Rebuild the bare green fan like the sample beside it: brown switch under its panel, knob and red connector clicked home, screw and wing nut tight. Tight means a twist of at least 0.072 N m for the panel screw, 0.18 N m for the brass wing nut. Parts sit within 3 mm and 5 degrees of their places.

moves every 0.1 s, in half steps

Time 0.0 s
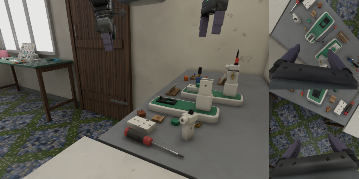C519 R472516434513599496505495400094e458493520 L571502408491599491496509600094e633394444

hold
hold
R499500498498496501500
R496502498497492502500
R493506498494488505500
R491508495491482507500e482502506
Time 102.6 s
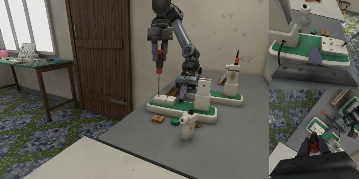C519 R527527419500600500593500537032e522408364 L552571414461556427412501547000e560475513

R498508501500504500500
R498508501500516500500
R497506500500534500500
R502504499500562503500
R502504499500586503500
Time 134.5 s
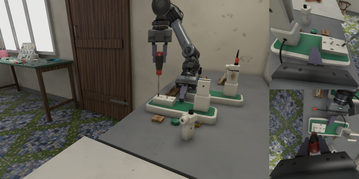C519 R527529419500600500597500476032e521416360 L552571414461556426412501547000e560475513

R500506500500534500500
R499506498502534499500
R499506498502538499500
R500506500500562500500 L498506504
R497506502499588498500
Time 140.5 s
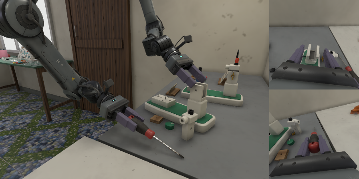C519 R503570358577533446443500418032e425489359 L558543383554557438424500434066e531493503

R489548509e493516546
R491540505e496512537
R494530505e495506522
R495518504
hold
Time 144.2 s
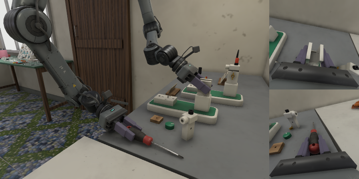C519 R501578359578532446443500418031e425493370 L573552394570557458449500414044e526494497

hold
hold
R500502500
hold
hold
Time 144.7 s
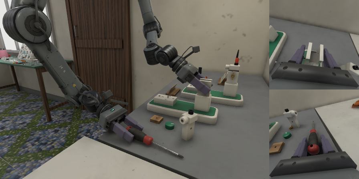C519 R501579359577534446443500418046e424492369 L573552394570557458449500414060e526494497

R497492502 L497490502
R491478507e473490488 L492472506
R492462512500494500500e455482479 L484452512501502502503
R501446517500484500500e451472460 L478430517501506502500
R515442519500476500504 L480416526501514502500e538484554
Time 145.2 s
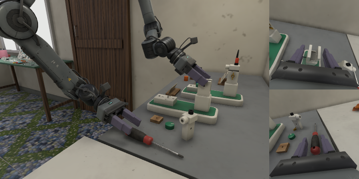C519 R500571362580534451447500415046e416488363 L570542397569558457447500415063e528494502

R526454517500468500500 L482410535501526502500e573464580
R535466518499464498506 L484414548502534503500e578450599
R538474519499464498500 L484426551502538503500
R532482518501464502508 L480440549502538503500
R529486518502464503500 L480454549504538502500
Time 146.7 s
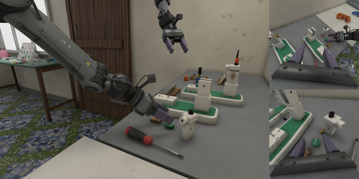C519 R531572377582557506508500400060e433479339 L553519440516564425402500479063e549444563

L492572560492466496500
L494578553492468496500
L495568542495474497500
L497548528496482498500
L500526516497490500500
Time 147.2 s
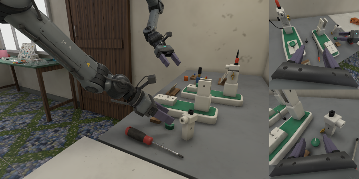C519 R531572377582557506508500400060e433479339 L551538455539558428412500453063e539453564

L501510507
hold
hold
hold
R504510499501500502500
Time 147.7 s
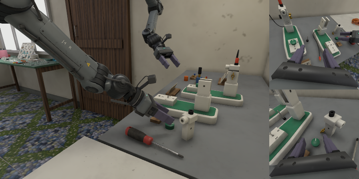C519 R531572377582557506508500400060e433479339 L551540455540558429413500451063e538454563

R509522498501500502492
R512528498
R510530500498500501488
R508524501
R506514501
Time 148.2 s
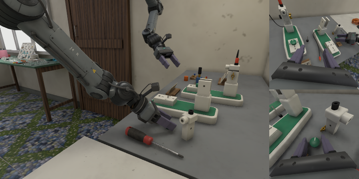C519 R534579377581558506508500400048e437482343 L551540456540558429413500451063e538454563

R502506499
hold
hold
R500500500500500500474
hold
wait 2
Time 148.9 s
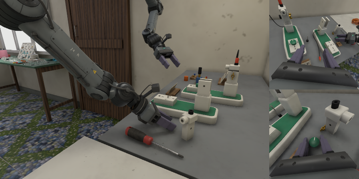C519 R534580377581558506508500400034e437483344 L551540455540558429413500451063e538454563

hold
hold
R501496502
R501484502
R500468503
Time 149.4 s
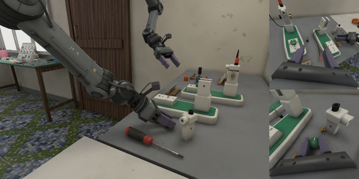C519 R534577377581558506508500400032e437482343 L551540456540558429413500451063e538454563

R501448514500504500500
R505430532502510499500
R509426549502514499500
R512432560500516500500
R512442570500518500500 L500500500
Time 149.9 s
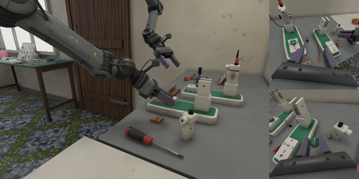C519 R536559389581558497497500400032e433481342 L551540455540558429413500451063e538454563

R514454578500522500500
R513472584500524500500e527550583
R513488587499524498500
R512510580499522498500
R511530568500518500500
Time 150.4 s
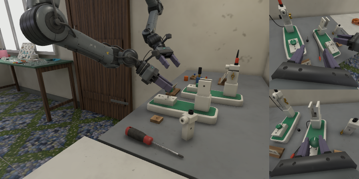C519 R539556411579558481476500403032e439493365 L551540456540558429413500451063e538454563

R507526541500510500500
R502514516498504501500
R498512501
R500512500
hold
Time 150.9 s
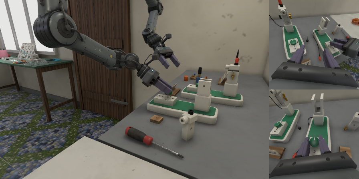C519 R539560415578558478473499404032e442496374 L551540455540558429413500451063e538454563

hold
hold
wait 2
R498500501503502498500
R498502501
R498504501500502497500
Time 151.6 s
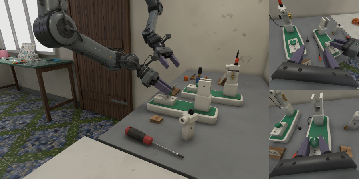C519 R539561415579557478472501404032e441496375 L551540455540558429413500451063e538454563

R500506500
R500508500
R500508500
R500504500
R500502500
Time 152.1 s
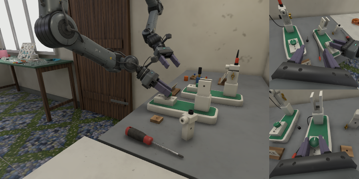C519 R539562415579557477471501404032e442496376 L551540455540558429413500451063e538454563

R500502500
R500504500
hold
R500504500
hold
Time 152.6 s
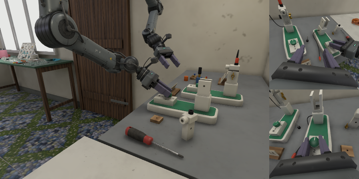C519 R539563415579557477471501404032e442496376 L551540455540558429413500451063e538454563

R500504500
R500506500
R500508500
R500510500
R500510500
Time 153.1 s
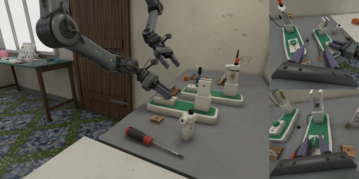C519 R539565415579556477471501404032e442496377 L551540455540558429413500451063e538454563

R500500500
hold
hold
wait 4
R500504500
R500508500
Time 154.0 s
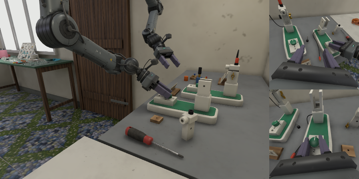C519 R539565415579556477471501404032e442496377 L551540455540558429413500451063e538454563

R500512500
R500514500
R497518500
R497522500
R497526500
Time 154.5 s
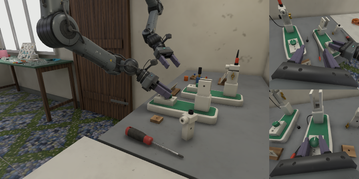C519 R539565415580555477471502404032e442496378 L551540455540558429413500451063e538454563

R500500503500500500500
R500500500501500504500
R500500500
hold
hold
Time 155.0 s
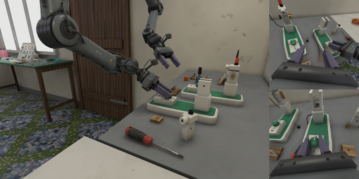C519 R539565415579556477471501404032e442496377 L551540455540558429413500451063e538454563

hold
R500498500501498502500 L511500517
R500498500501498502510 L523500538
R500498500 L537502563
L546502578
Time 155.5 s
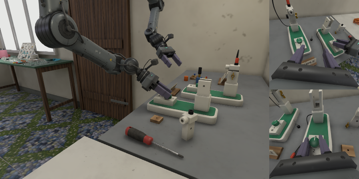C519 R539565415579557478472502404041e442496376 L557540466540558429413500451063e540448566

L551500584
L551500584
L549502581
L544500572499498498500
L534500552
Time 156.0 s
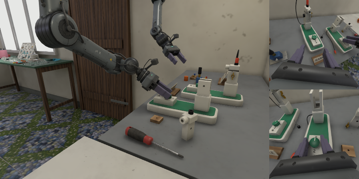C519 R539565415579557478472502404042e442496376 L570540487540557429413500451063e544433570

L520500532
L508500514
R500498500
R496486501
R494472505500498500494
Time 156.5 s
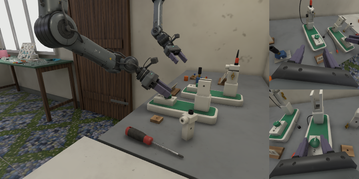C519 R539563415579557478472502404042e441496376 L572540490541557429413500450063e544431570

R500458516500490500500
R514454524498478501488
R545470531498472501500
R573492531500470500493
R589506532500470500500
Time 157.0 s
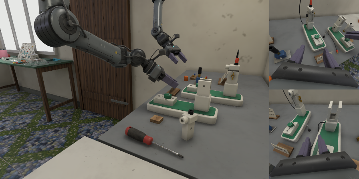C519 R550555423582557496494501400027e446494369 L572540490541557429413500450063e544431570

R592514526500474500500
R591522522501476502500
R590526518501480502500
R584526513500484500500
R573526511500486500500
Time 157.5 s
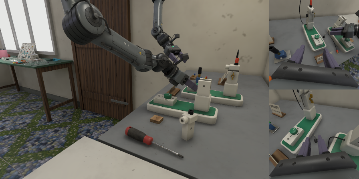C519 R574562428581557511513500401027e464492372 L572540490541557429413500450063e544431570

R551520506501490502500
R531512504
hold
R501502502500498500500
R500500500
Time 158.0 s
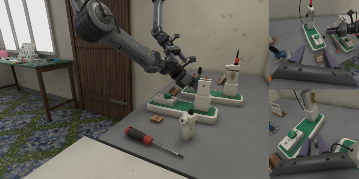C519 R580564429581558514517501401027e471491375 L571540490541557429413500450063e544431570

hold
hold
hold
R504510499
R510520500497502500494
R511528501
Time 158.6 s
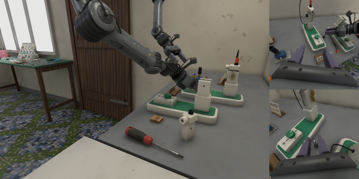C519 R581566429581558513516500401027e472491377 L572540490541557429413500450063e544431570

R510530503500502500492
R507524499
R506514501500500500500
hold
hold
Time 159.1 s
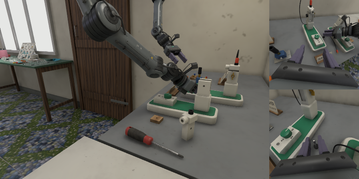C519 R583571429581557513516500401021e475490382 L572540490541557429413500450063e544431570

R499500498500500500479
hold
hold
hold
R501498502 L500500497500502500497
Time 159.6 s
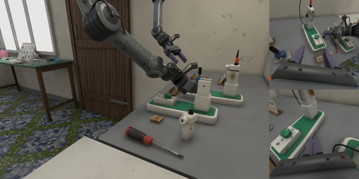C519 R583571429581557513516500401004e475490382 L572540490541557429413500450063e544431570

R500482500 L497500487500508500497
R500462500 L496500472500516500500
R495446497507502499500 L492500455500524500500
R488438497516506498500 L490500442500532500490
R478452497523510497500 L488498436500536500500
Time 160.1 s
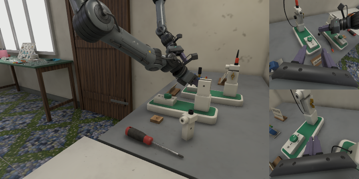C519 R581559429582556515513508401004e471491374 L570540479525557422405500470051e546433569

R470468498530514496500 L486498437500536500495
R468478498535514495500 L486498440501536502500
R468480495535514495500 L486500437501536502495
R471480495532514495500 L489500437500536500500
R472480497532514495500 L488498440500536500500
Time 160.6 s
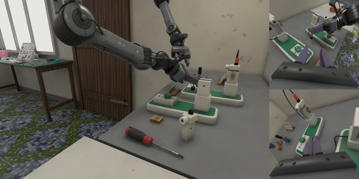C519 R572553428586548520500538407004e458493369 L566540462497557418400500504041e549439565

R475482497535514495500 L487498442500536500500
R478482495533514497500 L487500442500536500497
R478482495533514497500 L486498440500536500500
R479484496533514497500 L487498442503536500500
R480486498535514495500 L489500445503534500500
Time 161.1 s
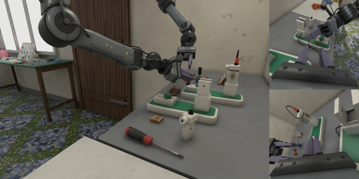C519 R566548426589539522491563423004e447494369 L563539447472557423406500534038e556450553

R482484496533514494500 L490500452500530500500
R482486496532514495500 L491500466500522500500
R482486494533516497500 L495500478500514500500
R483486495535514495500 L498500491
R485486497533514497500 L499500498
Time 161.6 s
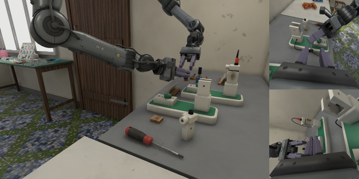C519 R561544425594528520485586452004e438495372 L561539438459557429414501551038e562455543

R485488497533514497500
R486488496533514497500
R485488494532514495500
R485486494532516495500
R486488496535516495500
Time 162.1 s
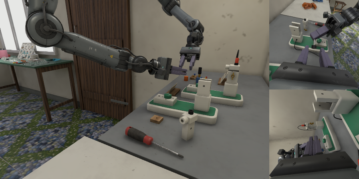C519 R557540424597520514483597484004e431496377 L561539438459557429414500550038e562455543

R486488496535514495500
R484486492530512496500
R485486491528512496500
R494492492516508498500
R504494492507504499500
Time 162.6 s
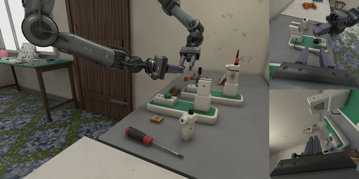C519 R554538422599514508485599508004e426495382 L561539438459557429414500550038e562455543

hold
R503500498
hold
hold
L493500485501502502497
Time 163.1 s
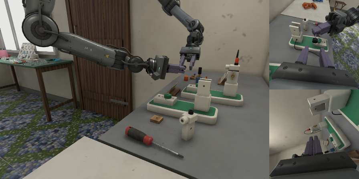C519 R555537421599514508485598509004e426495382 L561539438459557429414500550038e562455544

L485502471501504502500
L485500468
L488500479500500500493
L493500488
L495500494
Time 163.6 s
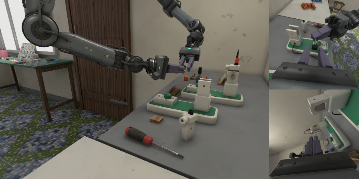C519 R555537421599514508485598509004e426495382 L558539432457557430414499552030e563457540

L499500496
hold
L500500500
L500500500500500500478
hold
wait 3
